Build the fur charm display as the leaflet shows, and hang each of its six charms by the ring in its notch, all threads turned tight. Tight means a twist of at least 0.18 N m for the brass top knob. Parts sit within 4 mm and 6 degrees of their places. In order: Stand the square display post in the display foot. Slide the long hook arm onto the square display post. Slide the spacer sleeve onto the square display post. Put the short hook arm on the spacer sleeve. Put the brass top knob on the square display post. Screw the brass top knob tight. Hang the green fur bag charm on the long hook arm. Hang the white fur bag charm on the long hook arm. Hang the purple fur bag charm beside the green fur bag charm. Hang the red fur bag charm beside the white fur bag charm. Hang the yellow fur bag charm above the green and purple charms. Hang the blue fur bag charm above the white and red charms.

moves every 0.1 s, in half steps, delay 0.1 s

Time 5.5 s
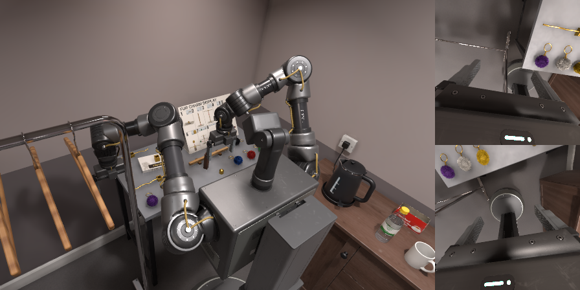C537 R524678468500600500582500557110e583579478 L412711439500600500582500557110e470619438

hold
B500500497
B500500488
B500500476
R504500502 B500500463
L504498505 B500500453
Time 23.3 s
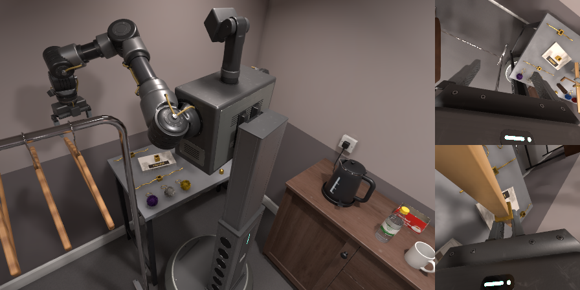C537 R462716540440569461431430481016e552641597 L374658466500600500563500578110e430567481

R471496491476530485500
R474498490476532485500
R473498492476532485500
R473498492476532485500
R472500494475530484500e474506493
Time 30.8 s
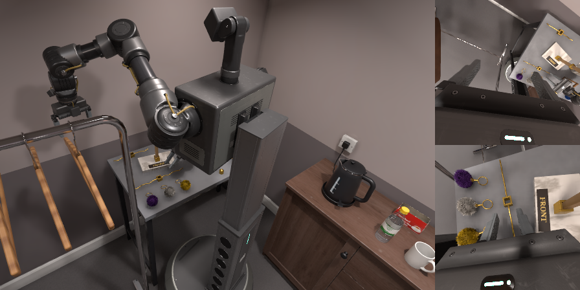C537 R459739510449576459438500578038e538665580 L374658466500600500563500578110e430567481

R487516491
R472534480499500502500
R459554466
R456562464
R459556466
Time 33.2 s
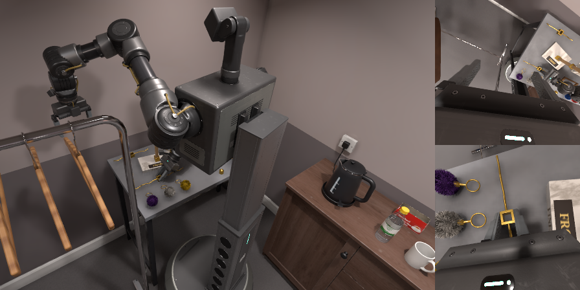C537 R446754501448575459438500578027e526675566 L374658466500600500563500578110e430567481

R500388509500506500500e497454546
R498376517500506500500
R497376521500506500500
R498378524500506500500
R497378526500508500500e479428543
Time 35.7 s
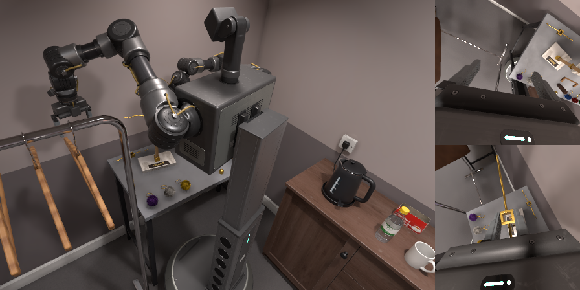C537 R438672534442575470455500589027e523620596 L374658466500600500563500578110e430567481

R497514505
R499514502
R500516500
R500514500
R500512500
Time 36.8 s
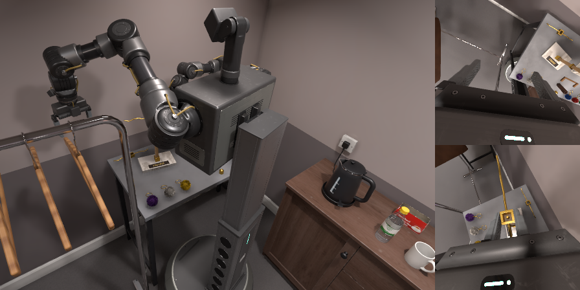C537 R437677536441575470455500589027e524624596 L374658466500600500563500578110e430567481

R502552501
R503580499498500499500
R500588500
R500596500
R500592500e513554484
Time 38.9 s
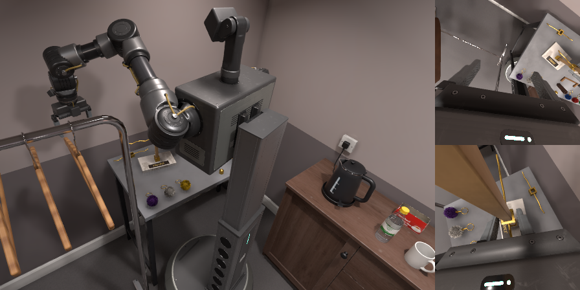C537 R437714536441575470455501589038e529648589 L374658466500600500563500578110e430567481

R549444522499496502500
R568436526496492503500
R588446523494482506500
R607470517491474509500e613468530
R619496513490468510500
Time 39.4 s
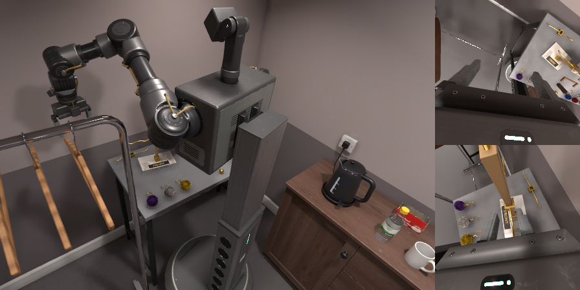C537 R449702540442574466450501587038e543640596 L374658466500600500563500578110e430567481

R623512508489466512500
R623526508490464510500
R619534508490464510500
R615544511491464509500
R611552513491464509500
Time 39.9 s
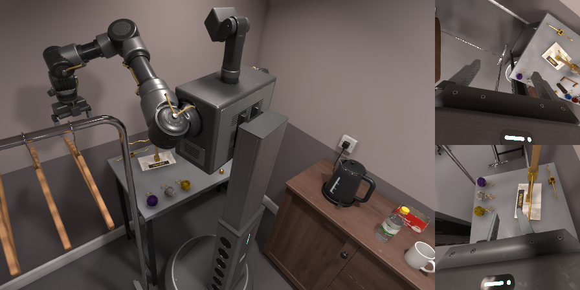C537 R479705543449565444427502569038e571636598 L374658466500600500563500578110e430567481

R610556515493464508500
R611560518494464506500
R602554517494468503500
R587548516494472503500
R565536511496478503500e492500502
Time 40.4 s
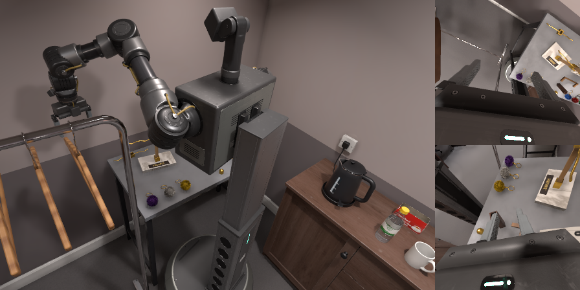C537 R507718547464558427410500544038e581636596 L374658466500600500563500578110e430567481

R540524506497484501500
R521512503
R509504500500496500500
hold
hold
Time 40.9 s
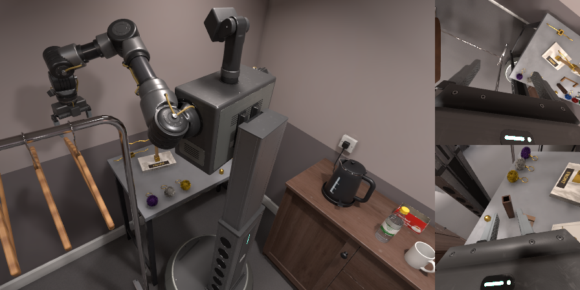C537 R517724548472556422406500533038e580636596 L374658466500600500563500578110e430567481

hold
R492512482500504500500
R485526460501508498500
R481540439
R477546435500504500500
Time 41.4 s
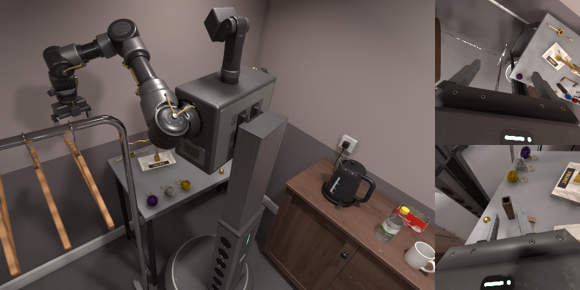C537 R515726545471556422406500535038e580639596 L374658466500600500563500578110e430567481

R477542442
R481534455500502500500
R487522470
R494514478
R495508488
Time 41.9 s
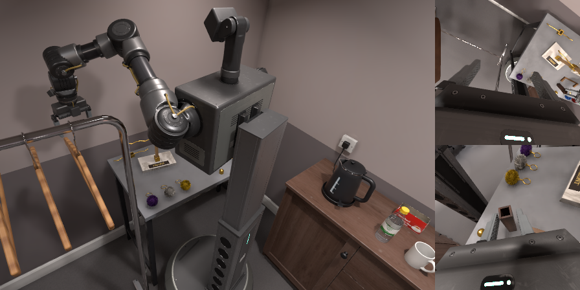C537 R511735532470556423407501537038e575648593 L374658466500600500563500578110e430567481

R497504494
R499502497
hold
hold
R500500500500500500462
hold
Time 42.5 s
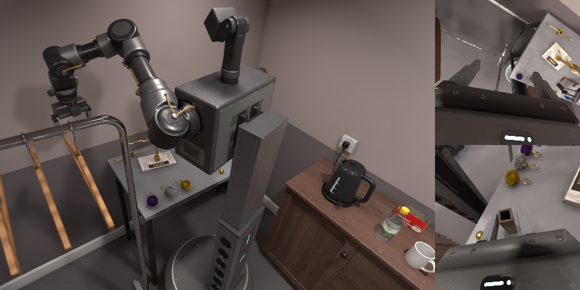C537 R510736530469556423407500537038e574650592 L374658466500600500563500578110e430567481

hold
hold
hold
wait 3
R497464501500504500500
R490430501500506500500
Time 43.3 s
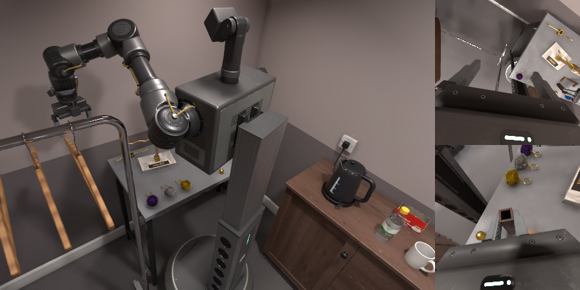C537 R510737530469556423407500537024e574650592 L374658466500600500563500578110e430567481

R471402502499514497500
R451396503497518496500
R435394503497522496500e507458515
R426396503496524498500e496462516
R421400502498524499500
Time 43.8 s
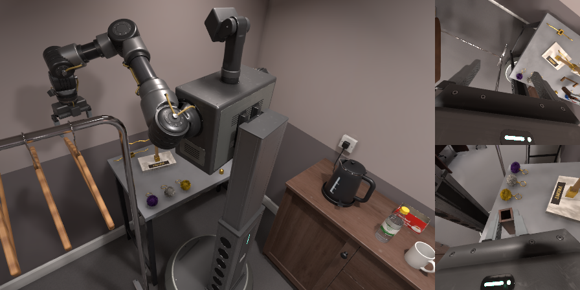C537 R499712531460556428414503550024e579638596 L374658466500600500563500578110e430567481

R419402501498524499500
R420402500498524499500
R419404499498526499500
R417404498500526500500
R415406497502526501500
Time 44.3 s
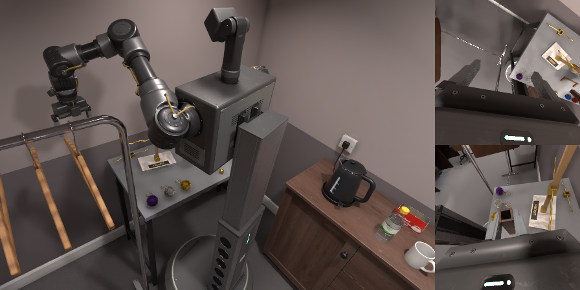C537 R482690531448556436425505566024e574634599 L374658466500600500563500578110e430567481

R415404497502526501500
R416404495501526503500e426462514
R418402496501526503500e419458510
R422406496503526504500e417454507
R431414496503524504500e419452501
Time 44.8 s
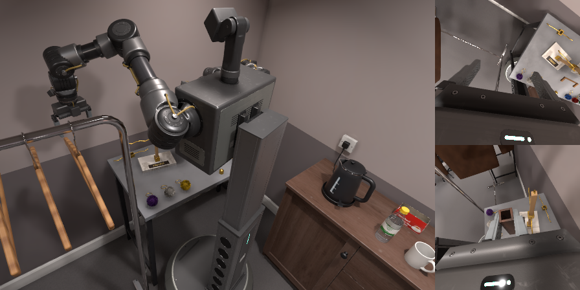C537 R461667531434556450441503581024e557626602 L374658466500600500563500578110e430567481

R444430499503520504500
R463452500504514502500
R478470502502510501500
R493486501
hold
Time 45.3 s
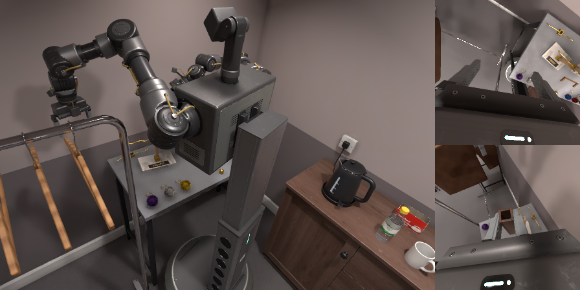C537 R448651530426556462454500589024e543616602 L374658466500600500563500578110e430567481

hold
R500500500
hold
R489500503
R472502510
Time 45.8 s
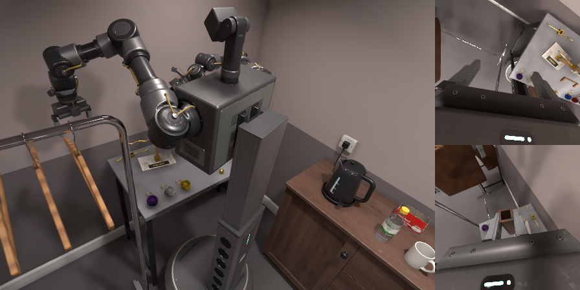C537 R448651531426556462455500589024e542616602 L374658466500600500563500578110e430567481

R456504514
R448506515
R454508513
R465508510
R478510506
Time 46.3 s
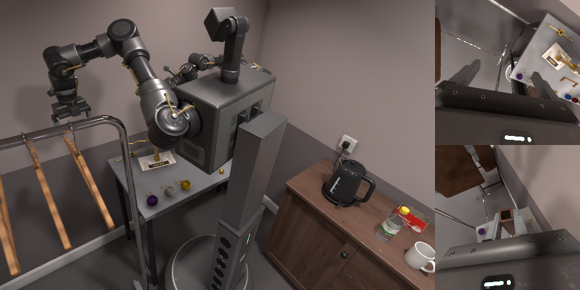C537 R438652534426556462455500589024e537618601 L374658466500600500563500578110e430567481

R488510505
R495512502
R497514501
R500514500
R500514500
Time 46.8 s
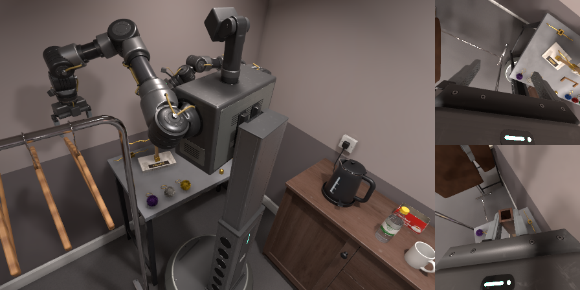C537 R435656535426556462455500589024e535621600 L374658466500600500563500578110e430567481

R500514500
R501512498
hold
R500502500
hold
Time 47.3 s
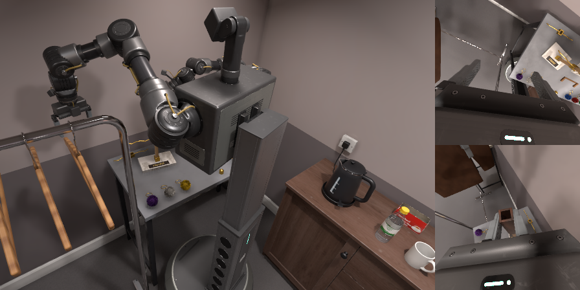C537 R435658535426556462455500589024e535623600 L374658466500600500563500578110e430567481

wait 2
R501518498
R501540498
R501564498e510542494
R499578502e510550490
R502586501e514556487
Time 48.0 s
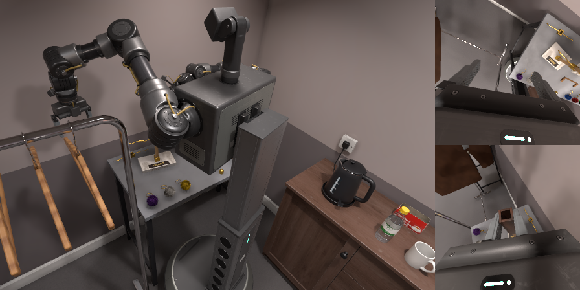C537 R435669535426556462455500589024e537630598 L374658466500600500563500578110e430567481

R502586501e515558485
R503576499e512550486
R500564500
R500546500
R500532500
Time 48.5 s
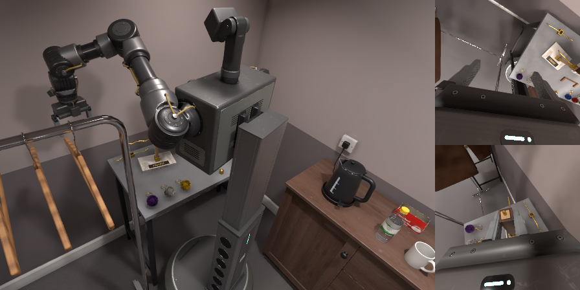C537 R435686535426556462455500589024e539640596 L374658466500600500563500578110e430567481

R500518500
R501510498
hold
hold
R500504500500498500514
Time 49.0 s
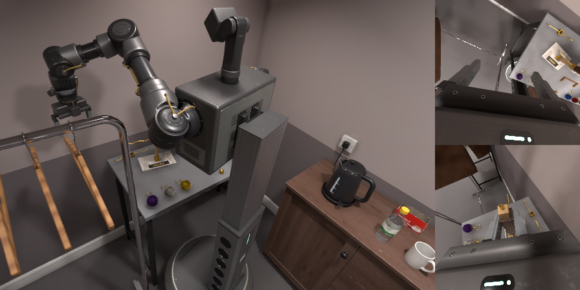C537 R435689535426556462455500589024e540643595 L374658466500600500563500578110e430567481

hold
hold
hold
hold
hold
R506494501
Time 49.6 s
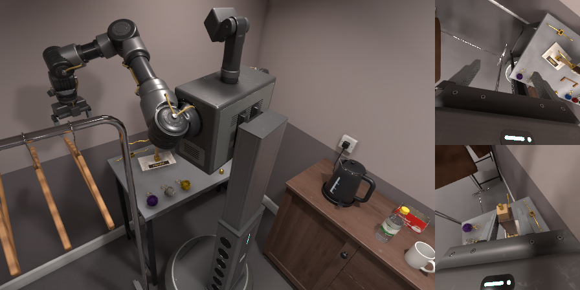C537 R435690535426556462454500589038e540643594 L374658466500600500563500578110e430567481

R518484510
R536472522501500498480
R559462534501500494500
R554480550505500487500
R527518572510500478500
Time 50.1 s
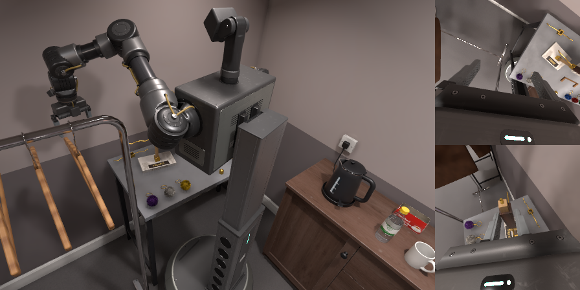C537 R442685539427557462454500589025e546639597 L374658466500600500563500578110e430567481

R491560579513498473500e468470505
R462582573514496474500
R447586551516494479500
R461556524511496488500
hold
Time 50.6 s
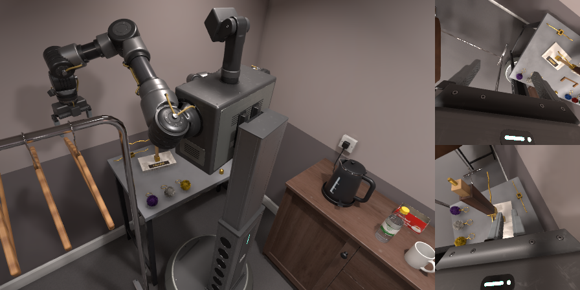C537 R439697555440573467452500588018e539634598 L374658466500600500563500578110e430567481

hold
R505498498
hold
hold
hold
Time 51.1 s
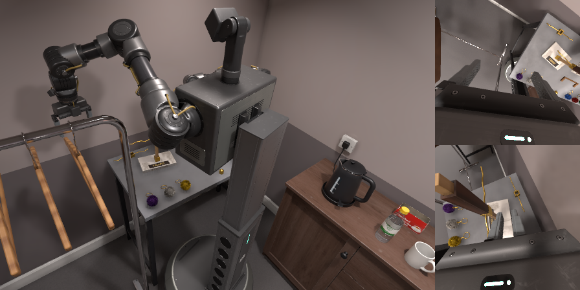C537 R438700556442575468451499587018e536634597 L374658466500600500563500578110e430567481

hold
hold
hold
hold
R488524500507498495500
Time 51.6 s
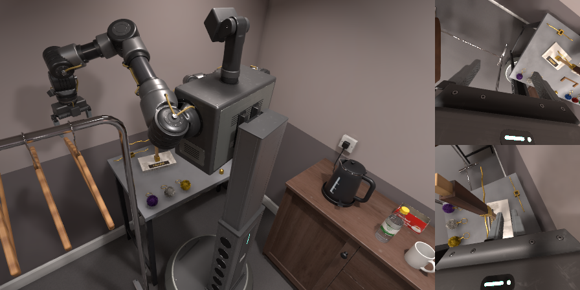C537 R438700555442575468451499587018e536634597 L374658466500600500563500578110e430567481

R475550500515494490500
R459580500520490488500
R449598506525488488500
R441608508526488494500
R439602508527488501500e422536443
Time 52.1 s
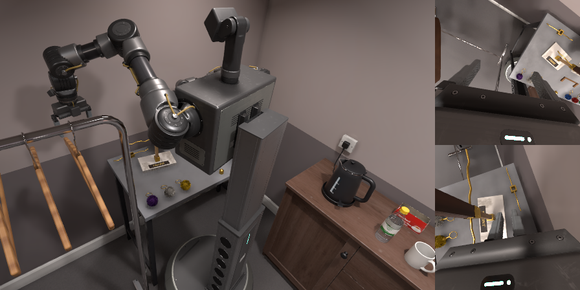C537 R431714556449582474446493584018e523638591 L374658466500600500563500578110e430567481

R445590500524490506500
R455572494520490509500
R469550490514494508500
R481530494509496505500
R490512497505500503500
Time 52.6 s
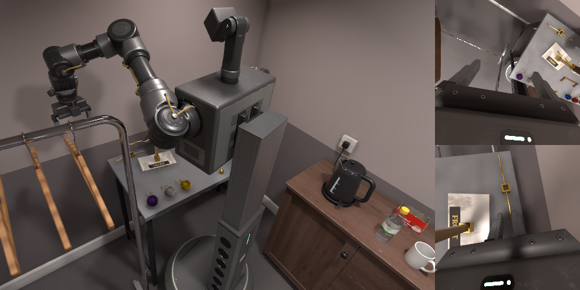C537 R418735556448584484439477576018e509647579 L374658466500600500563500578110e430567481

R497504501
hold
hold
R489518496499500502500
R474540493
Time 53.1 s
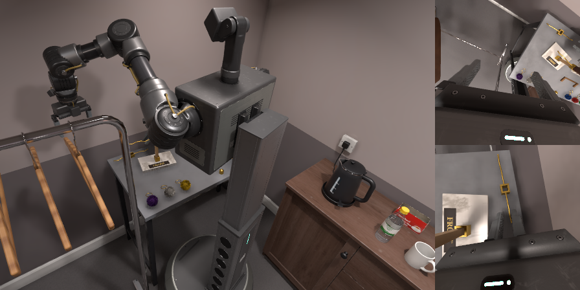C537 R417736556447584486439474575018e508648577 L374658466500600500563500578110e430567481

R461562488
R455568487
R459562487
R468548492
R480530496
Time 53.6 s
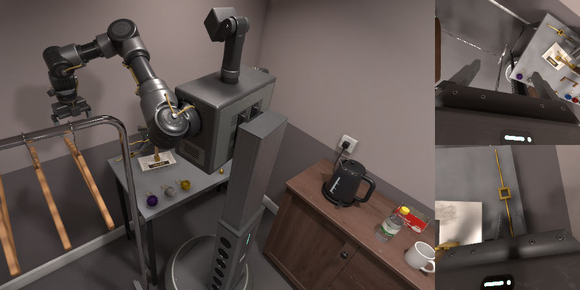C537 R408750553447583485439474575018e497656562 L374658466500600500563500578110e430567481

R489520496
R494512499
R496508500
hold
hold
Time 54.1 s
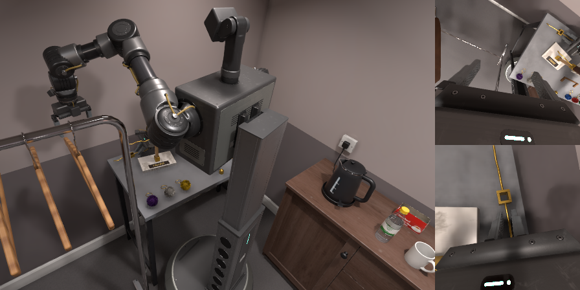C537 R405755552447583486439474575018e492659551 L374658466500600500563500578110e430567481

hold
R500498500500500500482
hold
R500500500
hold
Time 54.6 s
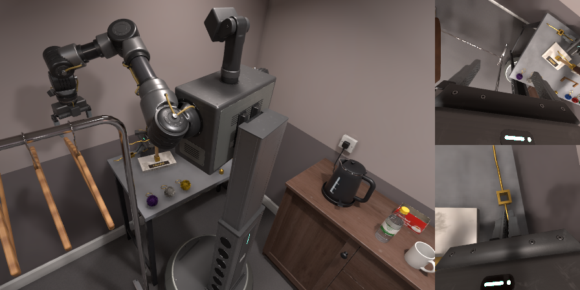C537 R405755552447583486439474575005e491659551 L374658466500600500563500578110e430567481

hold
hold
R500482500
R504462502
R516438513505502503500
R534424521511504504500
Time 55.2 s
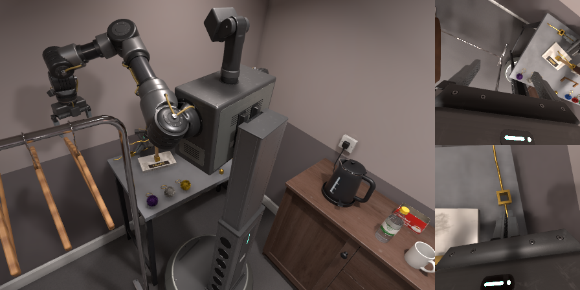C537 R405752552447584486440474575004e493657555 L374658466500600500563500578110e430567481

R550410530515506506500
R560406533513504505500
R566406534513504505500
R567406532511506504500
R566406529509506505500
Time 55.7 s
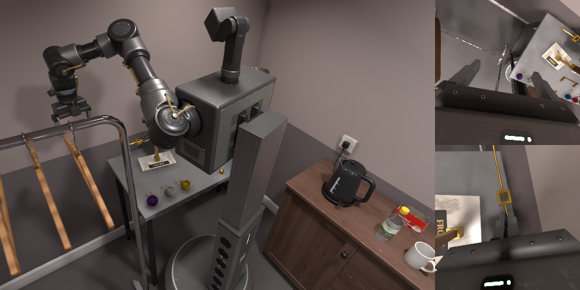C537 R417731559443582498444463574004e511648580 L374658466500600500563500578110e430567481

R567406528507506504500
R565404522505506503500
R565402519505506503500
R563400514504506502500e547436539
R562400507
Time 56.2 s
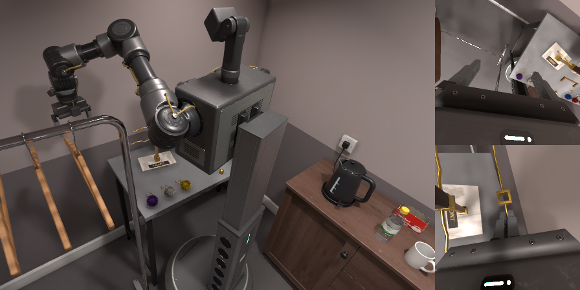C537 R434707565440580507450456574004e527636594 L374658466500600500563500578110e430567481

R558398498498504499500
R554396489496506498500
R549398477495506497500
R543400462494506499500e487404507
R535410440490506497500e464402494
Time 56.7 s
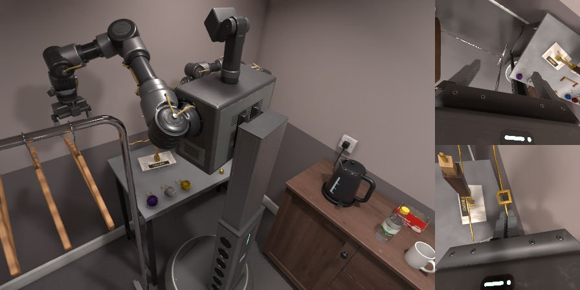C537 R448682564440580509453457577004e534619600 L374658466500600500563500578110e430567481

R525422418489506496500e434402482
R513448398488504493500e412402465
R501474386485504494500e397412450
R497500389485504494500e397442443
R495518406485504494500
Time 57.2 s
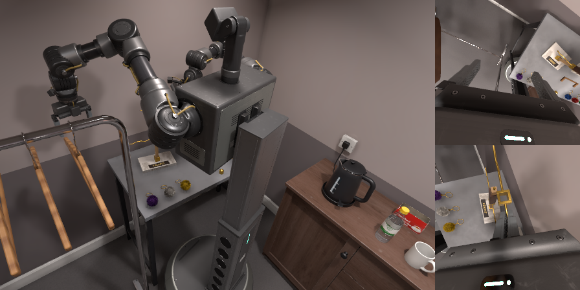C537 R453665544442581504456465582004e519596595 L374658466500600500563500578110e430567481

R497522435489502496500
R500518459490502497500
R502512480
R502504492
hold
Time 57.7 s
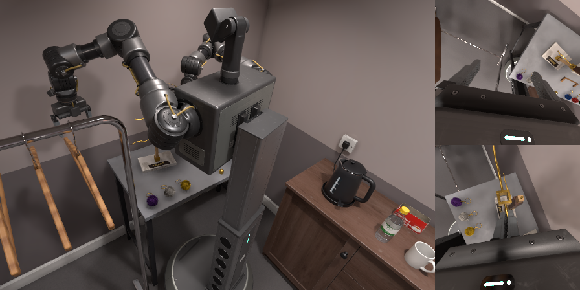C537 R452669529445583498457474586004e505595587 L374658466500600500563500578110e430567481

hold
hold
R490500518498498499500
R481502535
R476504548
